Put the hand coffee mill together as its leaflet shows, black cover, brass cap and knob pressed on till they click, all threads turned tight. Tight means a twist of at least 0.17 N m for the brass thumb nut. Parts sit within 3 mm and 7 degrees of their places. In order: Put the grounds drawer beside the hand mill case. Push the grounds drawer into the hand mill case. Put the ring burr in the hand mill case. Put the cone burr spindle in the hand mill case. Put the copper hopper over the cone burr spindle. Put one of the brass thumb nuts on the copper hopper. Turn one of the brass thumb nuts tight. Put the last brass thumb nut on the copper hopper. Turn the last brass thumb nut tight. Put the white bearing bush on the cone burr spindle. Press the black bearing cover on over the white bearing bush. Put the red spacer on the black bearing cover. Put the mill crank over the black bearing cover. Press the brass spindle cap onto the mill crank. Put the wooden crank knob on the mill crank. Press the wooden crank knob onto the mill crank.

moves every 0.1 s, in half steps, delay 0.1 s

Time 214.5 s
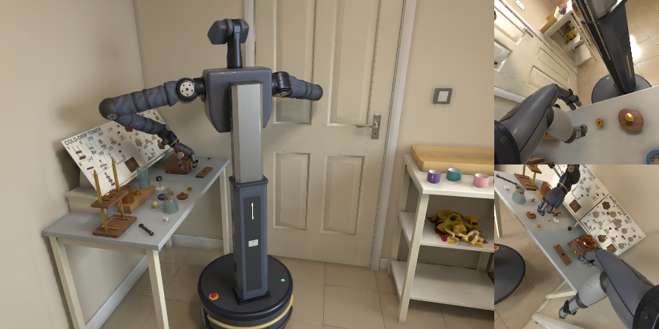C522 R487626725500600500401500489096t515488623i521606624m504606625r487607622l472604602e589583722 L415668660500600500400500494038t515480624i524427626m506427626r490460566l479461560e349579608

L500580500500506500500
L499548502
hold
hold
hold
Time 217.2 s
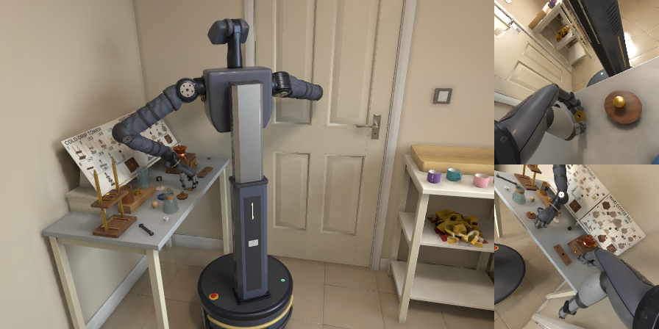C522 R487627725500600500401500489096t515488623i521606624m504606625r487607622l472604602e589583722 L415694659500600500400500498019t515473624i524440626m506439625r490460566l479461560e359601606

Li499507498m500504498r500500497
Lr500500497l501499497
L500498500
L500488500r500500497l500500498
L500478500i498507498r500500497l500500498
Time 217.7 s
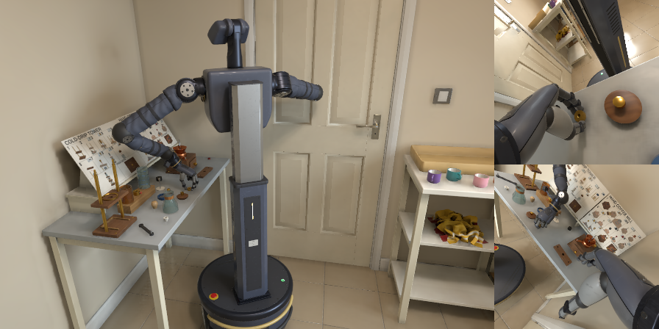C522 R487627725500600500401500489096t515488623i521606624m504606625r487607622l472604602e589583722 L415694659500600500400500498017t514472624i524440626m506439625r490460561l479460555e359601606

L500472500t502488497l500500498
L501470498r500499498l500499498
L501480498i499508497
Ll500499499
Lt502487497r499499499l500499499
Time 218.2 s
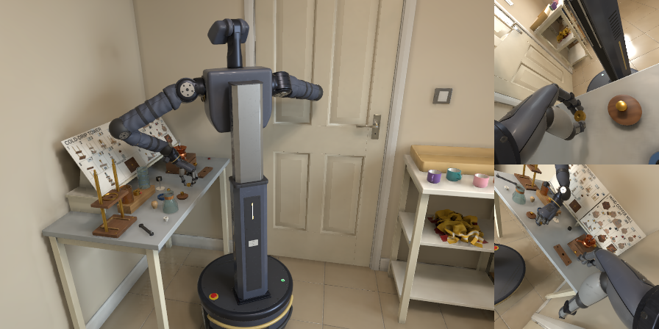C522 R487627725500600500401500489096t515488623i521606624m504606625r487607622l472604602e589583722 L415688659500600500400500498017t515472624i524440626m506439625r491459558l479460552e356597606

hold
L498496504i498508498r499499499l500499499
L494480524500496500500m500505498r500498499
L491464547498492499500i498509497
L484458571497490501500t502486497
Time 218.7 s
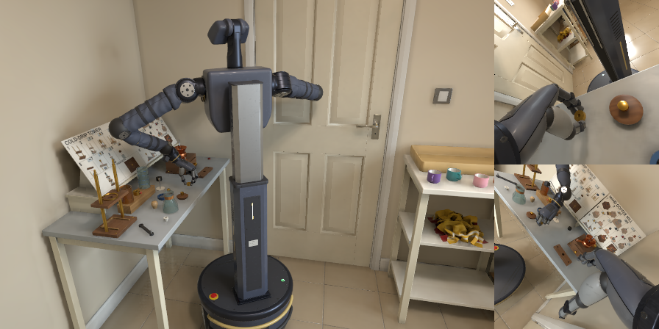C522 R487626725500600500401500489096t515488623i521606624m504606625r487607622l472604602e589583722 L415686661500600500400500497017t515472624i524440626m506439625r490458556l478458551e356596607

L481460585497488501500
L479462593498486499500
L481464594498486499500
L481464594499486502500
L479464593499486502500
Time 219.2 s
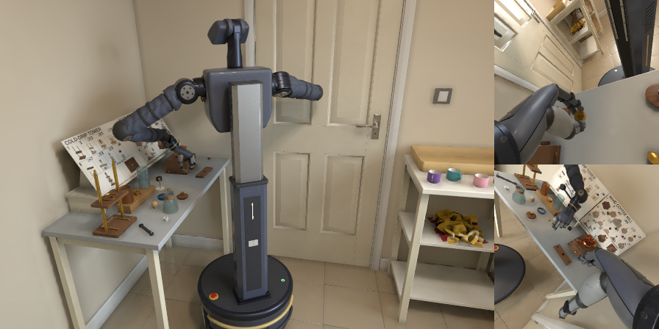C522 R487627725500600500401500489096t515488623i521606624m504606625r487607622l472604602e589583722 L410675684501600498401500486017t514472625i524441626m506439625r490457556l478458551e357602616

L479464593500486500500
L480464592498486499500
L480466592498488499500
L481470590500488500500
L485486574499488502500
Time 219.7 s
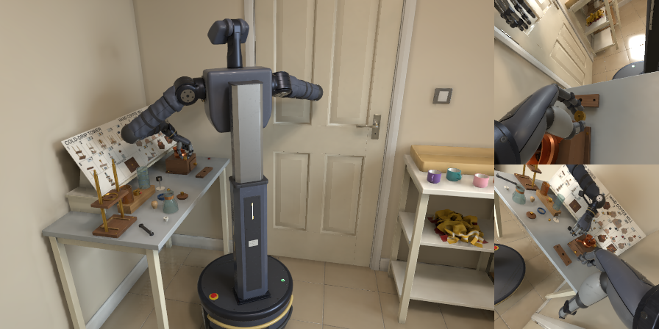C522 R487626725500600500401500489096t515488623i521606624m504606625r487607622l472604602e589583722 L404666709501600496404500473017t514472625i524441626m506439625r490457556l478458551e360610632

L489502553499492502500
L495506527500496500500
L498502508
hold
hold
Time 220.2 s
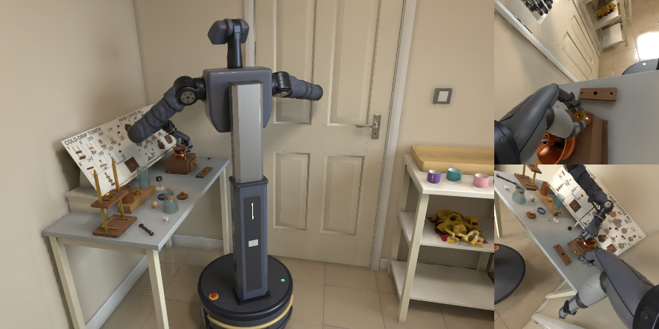C522 R487627725500600500401500489096t515488623i521606624m504606625r487607622l472604602e589583722 L401665721501600495406500467017t514472625i524441626m506439625r490457556l478458551e362613642

hold
hold
hold
Lt503486496i498509497m500504499
hold
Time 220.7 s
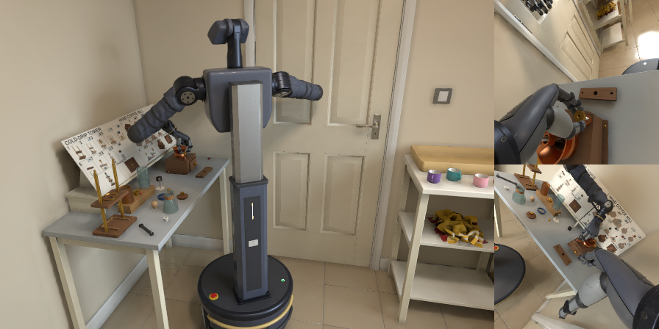C522 R487627725500600500401500489096t515488623i521606624m504606625r487607622l472604602e589583722 L401665721501600496406500467017t514472625i524441626m506439625r490457556l478458551e362613642

hold
L500502500t503488497i498508497
L500506500t503490498m500503499
L502510501
L502510501
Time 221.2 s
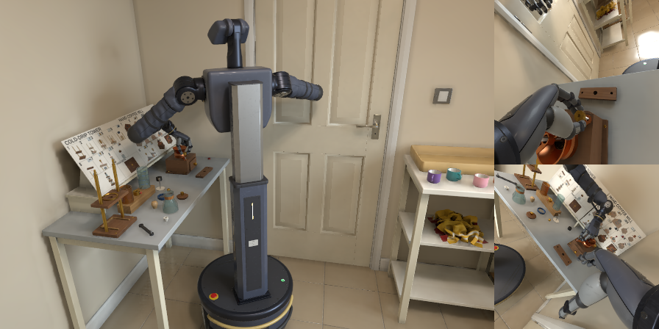C522 R487627725500600500401500489096t515488623i521606624m504606625r487607622l472604602e589583722 L401665721501600496406500467017t515472625i524440626m506439626r490457556l478458551e363613642

L500510500t502489497i499508498
L500510500
L502510501
L503510499
L501510498501500503500
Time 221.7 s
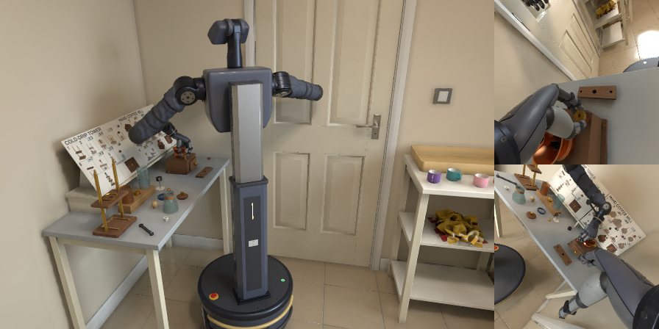C522 R487627725500600500401500489096t515488623i521606624m504606625r487607622l472604602e589583722 L401668722501600496406500467017t516472625i525440626m506439626r490457556l478458551e363614642

L500510500
L500510500500500500500
L500508500
L500508500
L500508500
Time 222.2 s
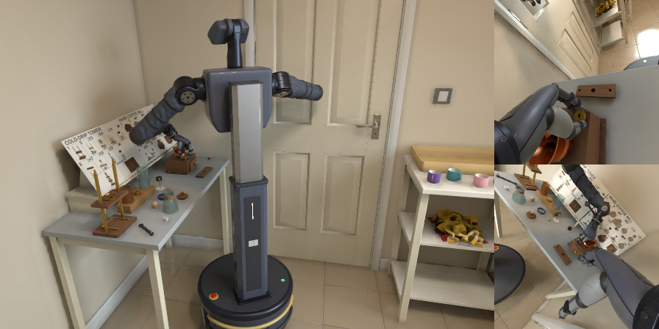C522 R487627725500600500401500489096t515488623i521606624m504606625r487607622l472604602e589583722 L402671722500600496406499467017t516472625i525440626m506439626r490457556l478458551e364615642

hold
Lt501488497i498508497
Lt501487497i498509497
L498504499t501485496m499503499
Li498509497
Lt501494499i500503499m500502499r500500501l500500501
Lt501504500i502497500m499496500r500501502
Lt501505500i502496500m498496500r500501502l500501502
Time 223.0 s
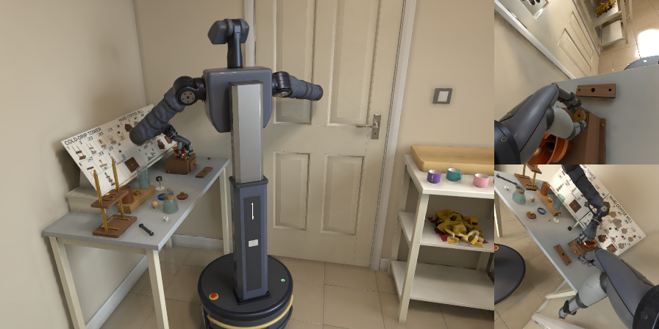C522 R487626725500600500401500489096t515488623i521606624m504606625r487607622l472604602e589583722 L402671722500600496406499467018t515473625i525440626m506439625r490457556l478458551e364615642

L500504500t503504500i500496500m496498500r500501502l501501502
Lt505502500i497496500m495501500r500500502
Lt506499500i495497500m495503500r500500502l501500502
Lt504498500i496499500m497504500
Lt501493499i497503499m501505499r500500501
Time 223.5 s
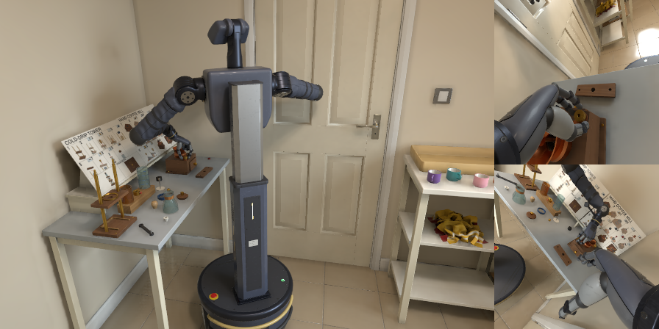C522 R487626725500600500401500489096t515488623i521606624m504606625r487607622l472604602e589583722 L402672722500600496406499467025t521476625i522434626m499438625r490458560l479459554e364615642

Lt498488498i498508498m504507498r500500501l500500501
Lt497485497i498511498m504508498
Lt494489498i499510498m503505499r500500501l500500501
Li500510498m502503499
Li501510498m502502499l500500501
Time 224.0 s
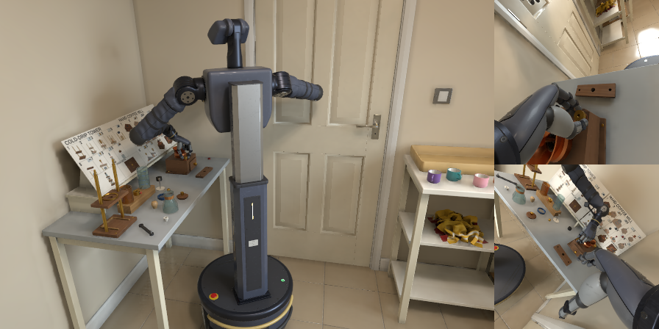C522 R487626725500600500401500489096t515488623i521606624m504606625r487607622l472604602e589583722 L402672722500600497406499467015t520471624i519438626m503444625r490458561l479459555e364615642

Lt494489497i502510498m502502499
Lt494488496i502510497m503502498
Lt494487496i502511497m504502498
Li501511497m504503498
Lt497486497i500511497m503503498
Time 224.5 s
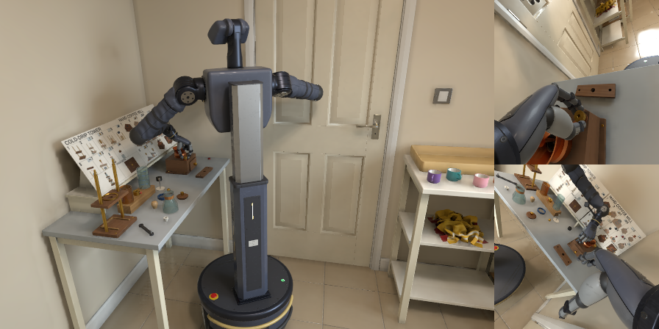C522 R487626725500600500401500489096t515488623i521606624m504606625r487607622l472604602e589583722 L402672722500600496406499467016t514472624i525441626m508440625r490458561l478459556e364615642

Lt498486497
Lt498501500i502502500m501498500
Lt499504500i504499500m500495500r500500501
Lt499505500i504498500m499495500
Lt503504500i500496500m496497500
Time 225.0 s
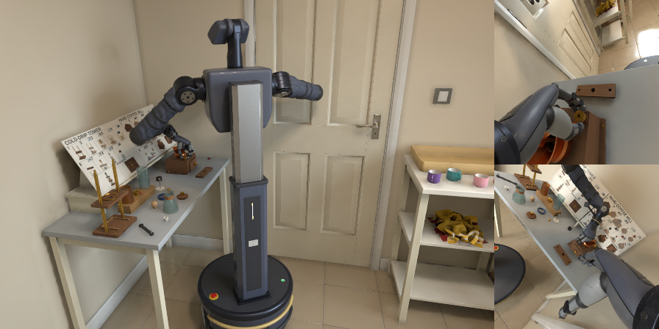C522 R487626725500600500401500489096t515488623i521606624m504606625r487607622l472604602e589583722 L402672722500600496406499467019t509474624i531443626m511436625r490458562l478459556e364615642

Lt507503500i495494500m493501500
Lt511500500i491493500m491504500
Lt511499500i492495500m492505500
Lt506495500i494500500m496506500
Lt501490499i497506499m501507499
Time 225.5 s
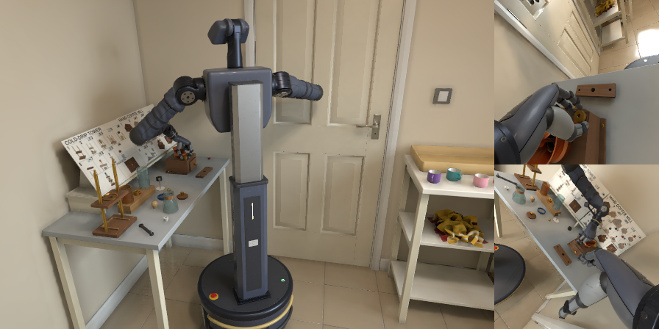C522 R487626725500600500401500489096t515488623i521606624m504606625r487607622l472604602e589583722 L402672722500600497406499467025t521476624i522435626m500438625r490458562l478459556e364615642

Lt497485498i498510498m504509498
Lt494488498i499510498
Lm502503499
Lt494489497i501509498m502502499
Lm503502498
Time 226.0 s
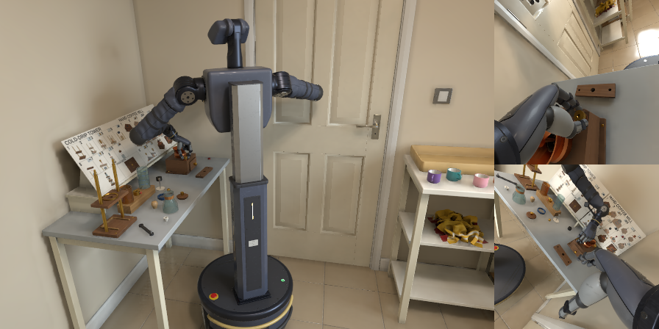C522 R487626725500600500401500489096t515488623i521606624m504606625r487607622l472604602e589583722 L402672721500600496406499467015t520471625i520439626m503444625r490458562l478459556e364615642

Lt494488496i502510497m503502498
Lt494488496i502510497m503503498
Lt495487496i501511497m503503498
Lt496486497i500511498m503504498
Lt497486497m502504498
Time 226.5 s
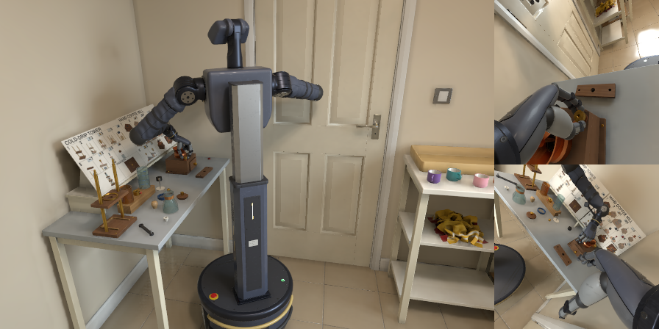C522 R487626725500600500401500489096t515488623i521606624m504606625r487607622l472604602e589583722 L402672721500600496406499467016t514472624i526442626m508440625r490458562l478459556e364615642

Lt497500500i502502500m502498500
Lt498503500i503500499m501496500
Lt498505500i504498500m500495500
Lt500504500i502497500m498496500
Lt505503500i498495500m494499500
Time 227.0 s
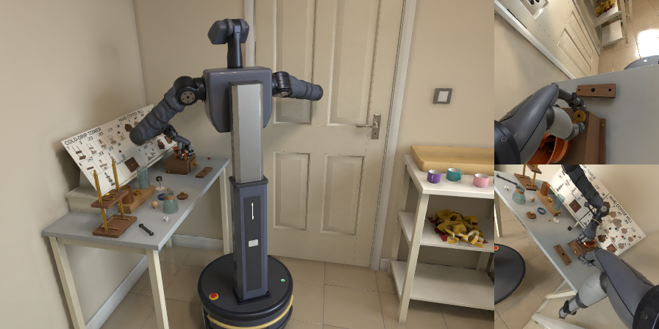C522 R487626725500600500401500489096t515488623i521606624m504606625r487607622l472604602e589583722 L402672722500600496406499467022t509475625i531442626m511435625r490458562l479459556e364615642

Lt510501500i493494500m491503500
Lt512499500i491494500m491506500
Lt508497500i493497500m494506500
Lt502492499i496503499m499507499
Lt498487498i497509498m503508498
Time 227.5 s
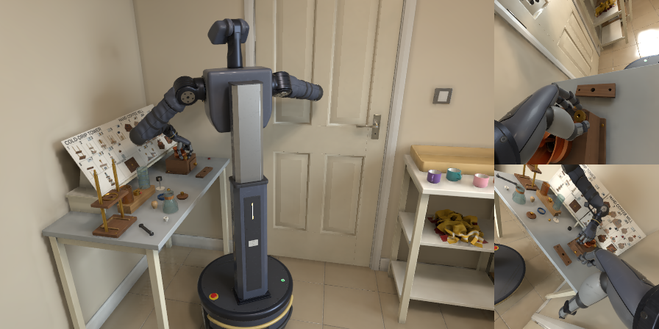C522 R487626725500600500401500489096t515488623i521606624m504606625r487607622l472604602e589583722 L402672722500600496405499467024t522476625i522435626m500439626r490458562l479459556e364615642

Lt497485497i498510498m504508497
Lt494489498i499509498m503504499
Li501509498
Lt494489497m503503499
Lt494488497i502509498m503503498
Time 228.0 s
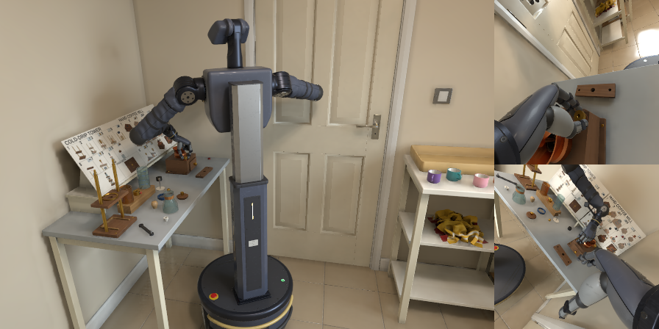C522 R487626725500600500401500489096t515488623i521606624m504606625r487607622l472604602e589583722 L402672721500600496406499467015t519472625i521439626m503443625r490458562l478459556e364615642

Lt494488496i502510497m504503497
Lt494487496i502510497m503503497
Li501510497m503504497
Lt497486497i499510498m502504498
hold
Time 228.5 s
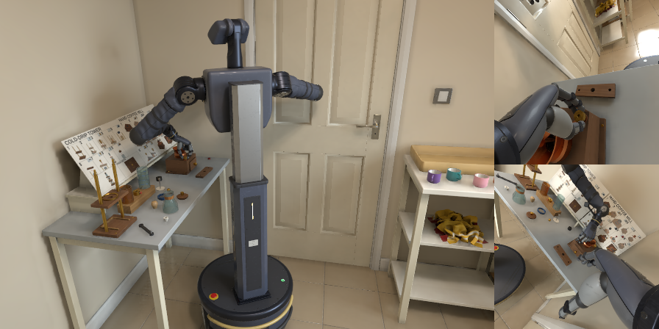C522 R487626725500600500401500489096t515488623i521606624m504606625r487607622l472604602e589583722 L402672721500600496406499467015t512471624i527443626m509439625r490458562l478459556e364615642

Lt498502500i502501500m501498500
Lt498505500i504498500m500495500
Lt499505500i504497500
Lt503504500i500495500m496498500
Lt508502500i495494500m492502500
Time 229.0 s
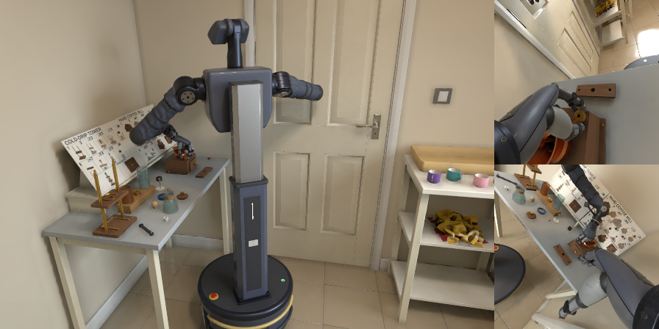C522 R487626725500600500401500489096t515488623i521606624m504606625r487607622l472604602e589583722 L402672722500600496405499467023t509476625i531442626m510434625r490458562l479459556e364615642

Lt511500500i491493500m490505500
Lt510498500i492496500m493506500
Lt505494499i495501499m497506499
Lt500489498i497507498m502507498
Lt497485497i498510498m504508498
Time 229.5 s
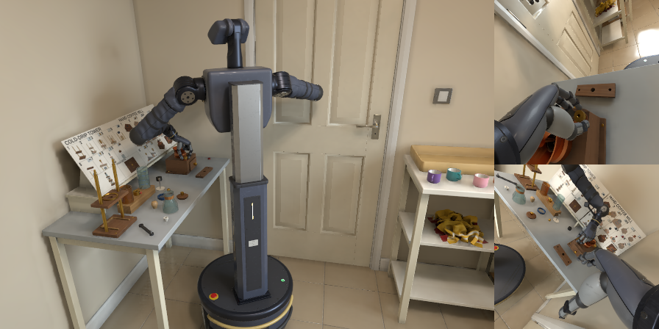C522 R487626725500600500401500489096t515488623i521606624m504606625r487607622l472604602e589583722 L402672722500600496405499467019t522473624i521436626m500441625r490458562l479459556e364615642

Lt494489498i499509498
Li500509498m502504499
Lt494489497i501509498m502503498
Lt494489497i501509498m503503498
Lt494488497i502509498m503503498
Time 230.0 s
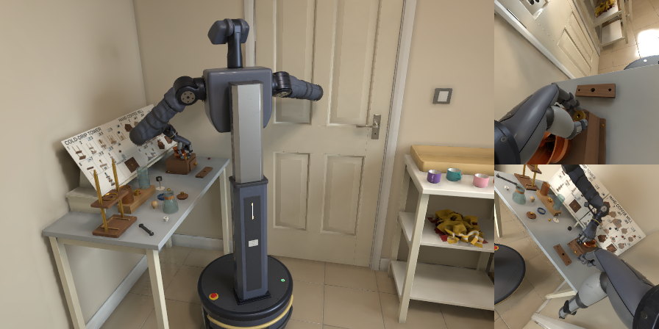C522 R487626725500600500401500489096t515488623i521606624m504606625r487607622l472604602e589583722 L402672721500600496406499467016t519472625i521440626m504442625r490458562l478459556e364615642

Lt494487497i502510498m504503498
Li501510498m503504498
Lt496486497i500510498m503504498
Li499510497
Lt498501500i502501500m502499500
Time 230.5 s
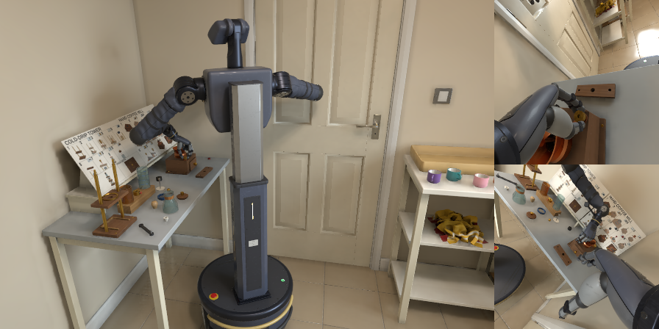C522 R487626725500600500401500489096t515488623i521606624m504606625r487607622l472604602e589583722 L402672721500600496406499467015t511471625i527444626m510439626r490458562l478459556e364615642

Lt498504500i504499500m501496500
Lt498505500i504497500m500495500
Lt501504500i501496500m497497500
Lt506503500i497494500m493500500
Lt511501500i492493500m490504500
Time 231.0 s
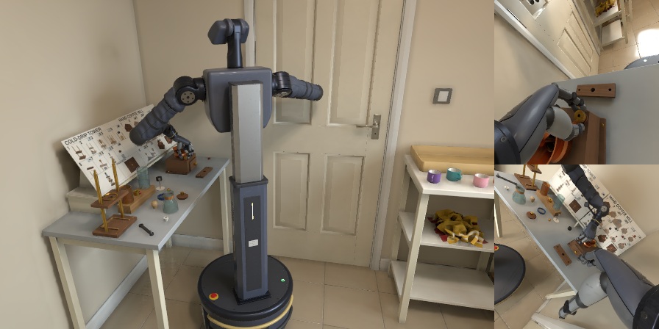C522 R487626725500600500401500489096t515488623i521606624m504606625r487607622l472604602e589583722 L402672722500600496406499467024t510476625i531441626m509434626r490458562l479459556e364615642

Lt511499500i491494500m491506500
Lt507496499i493498499m495506499
Lt502491499i496505499m501507499
Lt498486497i498510498m504509497
Lt497486497i499510498m504508497
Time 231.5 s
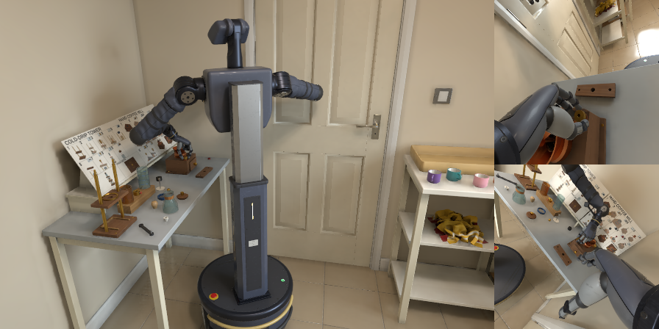C522 R487626725500600500401500489096t515488623i521606624m504606625r487607622l472604602e589583722 L402672722500600496405499467017t522472624i520437625m501442625r490458562l479459556e364615642

Lt494489498i500509498m502504499
Lm502503499
Lt494489497i501509498m502503498
Lt494488497i502509498m503503498
Li502510498m504503498
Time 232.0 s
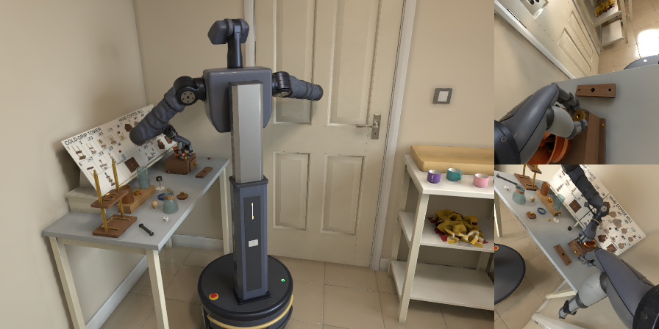C522 R487626725500600500401500489096t515488623i521606624m504606625r487607622l472604602e589583722 L402672721500600496406499467016t518472625i521439626m504442625r490458562l478459556e364615642

Lt494487497i502510498m504504498
Li501511497m503504497
Lt497486496
Lt498486496i498509497
Lt498503500i502500500m501498500
